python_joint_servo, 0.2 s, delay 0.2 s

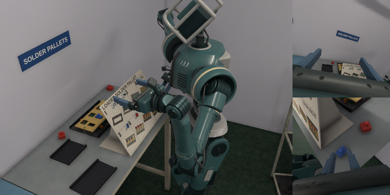R joints 11 107 -117 135 -92 -49 -43, 104 -348 72, 62 25 -74, 36 -93 -1, 33. L joints 38 34 30 121 -83 91 -4, 409 276 512, 60 -80 -7, -79 -60 10, 110. Torso joints 497. Base. Camera 536 1130 1041, -18 -82 -55, -97 24 -4
right.servo_j([0.200, 1.866, -2.045, 2.357, -1.604, -0.847, -0.749])
right.gripper.move(0.033)
left.servo_j([0.666, 0.593, 0.518, 2.118, -1.453, 1.583, -0.076])
left.gripper.move(0.110)
torso.move(0.497)
base.move(0.000, 0.000, 0.000)

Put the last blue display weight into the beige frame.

right.servo_j([0.244, 1.750, -2.013, 2.326, -1.452, -0.833, -0.859])
